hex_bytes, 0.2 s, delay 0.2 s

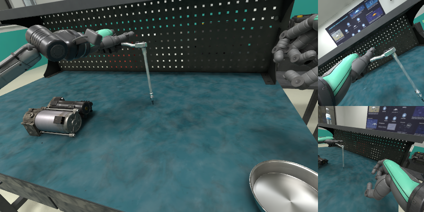R 196 118 281, -51 78 36, 9 -36 93, 17, tips 17 25 107, 17 70 108, 6 44 74, -10 40 66, -21 39 60. L -132 130 541, 34 78 52, -26 61 -75, 0, tips 64 -96 79, 23 -42 58, 5 -39 52, -12 -38 47, -29 -40 45. Head 19 13. Camera 1158, -5 51 86, 99 10 0

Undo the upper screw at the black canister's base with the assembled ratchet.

800800800800800800D218008008008008008008008008008008008008008008007467C676A7A668C912FFF800800800800800800800800800800800800800800800800800
